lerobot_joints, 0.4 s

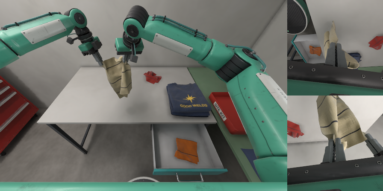R joints 96 13 -74 91 73 -82 56, 642 94 1218, 45 33 -83, -40 91 14, 3. L joints 106 40 -95 75 113 -89 -69, 690 243 1175, -1 -26 -97, 96 -26 6, 2. Torso joints 676. Base. Head 0 45. Camera 138 2 1469, 70 0 -71, 0 -100 0
{"right_j1.pos": 95.9, "right_j2.pos": 12.8, "right_j3.pos": -73.8, "right_j4.pos": 90.9, "right_j5.pos": 73.4, "right_j6.pos": -82.1, "right_j7.pos": 56.4, "right_grip.pos": 3, "left_j1.pos": 106.3, "left_j2.pos": 40.0, "left_j3.pos": -95.4, "left_j4.pos": 75.4, "left_j5.pos": 113.0, "left_j6.pos": -89.5, "left_j7.pos": -68.9, "left_grip.pos": 2, "t1.pos": 675.9, "forward.pos": 0.0, "left.pos": 0.0, "turn_left.pos": 0.0, "pan.pos": 0.1, "tilt.pos": 45.0}

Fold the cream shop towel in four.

{"right_j1.pos": 92.7, "right_j2.pos": 14.8, "right_j3.pos": -73.8, "right_j4.pos": 94.8, "right_j5.pos": 70.1, "right_j6.pos": -76.4, "right_j7.pos": 53.7, "right_grip.pos": 5, "left_j1.pos": 110.0, "left_j2.pos": 36.8, "left_j3.pos": -97.2, "left_j4.pos": 75.2, "left_j5.pos": 106.0, "left_j6.pos": -94.7, "left_j7.pos": -76.8, "left_grip.pos": 0, "t1.pos": 675.9, "forward.pos": -0.1, "left.pos": 0.0, "turn_left.pos": 0.0, "pan.pos": 0.1, "tilt.pos": 45.0}
